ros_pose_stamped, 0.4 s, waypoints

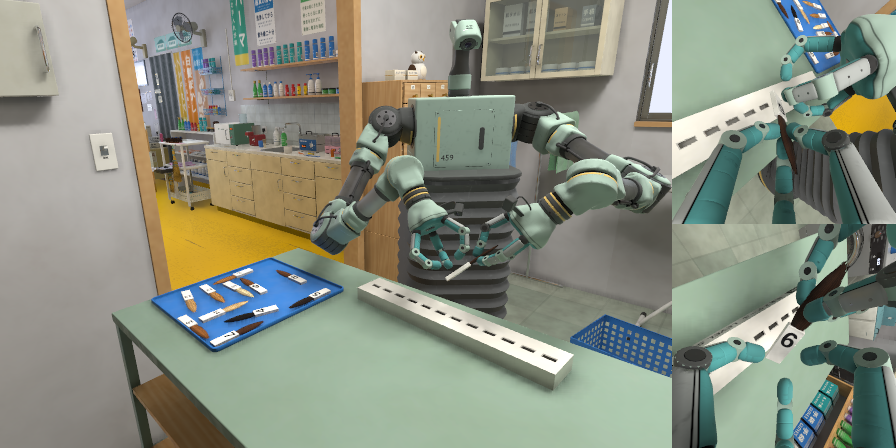R 494 -116 142, 58 35 -73, 81 -23 53, 41, tips 0 -31 132, 23 15 132, -23 15 131. L 497 -49 162, -22 -71 -67, -55 -48 69, 7, tips 0 11 146, 10 -6 146, -10 -6 146. Base. Camera 1304 -315 487, -96 -4 -29, -3 100 -3
right_pose: {position: {x: 0.4943, y: -0.1158, z: 0.1421}, orientation: {x: 0.699, y: 0.615, z: 0.358, w: 0.068}}
right_gripper: {position: 0.0410}
right_thumb: {thumb_x: 0.0000, thumb_y: -0.0310, thumb_z: 0.1324}
right_index: {index_x: 0.0229, index_y: 0.0149, index_z: 0.1320}
right_middle: {middle_x: -0.0229, middle_y: 0.0145, middle_z: 0.1315}
left_pose: {position: {x: 0.4965, y: -0.0490, z: 0.1616}, orientation: {x: 0.860, y: -0.310, z: 0.018, w: 0.406}}
left_gripper: {position: 0.0066}
left_thumb: {thumb_x: 0.0000, thumb_y: 0.0112, thumb_z: 0.1462}
left_index: {index_x: 0.0095, index_y: -0.0064, index_z: 0.1456}
left_middle: {middle_x: -0.0096, middle_y: -0.0057, middle_z: 0.1458}
base: {forward: 0.0000, left: 0.0000, turn_left: 0.000}

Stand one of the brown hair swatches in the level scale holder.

right_pose: {position: {x: 0.4506, y: -0.2309, z: 0.1360}, orientation: {x: 0.767, y: 0.573, z: 0.285, w: 0.043}}
right_gripper: {position: 0.0439}
right_thumb: {thumb_x: 0.0000, thumb_y: -0.0310, thumb_z: 0.1327}
right_index: {index_x: 0.0248, index_y: 0.0156, index_z: 0.1320}
right_middle: {middle_x: -0.0256, middle_y: 0.0152, middle_z: 0.1321}
left_pose: {position: {x: 0.5131, y: -0.0399, z: 0.1716}, orientation: {x: 0.841, y: -0.439, z: 0.067, w: 0.310}}
left_gripper: {position: 0.0000}
left_thumb: {thumb_x: 0.0000, thumb_y: 0.0037, thumb_z: 0.1424}
left_index: {index_x: 0.0040, index_y: 0.0000, index_z: 0.1416}
left_middle: {middle_x: -0.0033, middle_y: 0.0000, middle_z: 0.1418}
base: {forward: 0.0001, left: 0.0000, turn_left: 0.000}
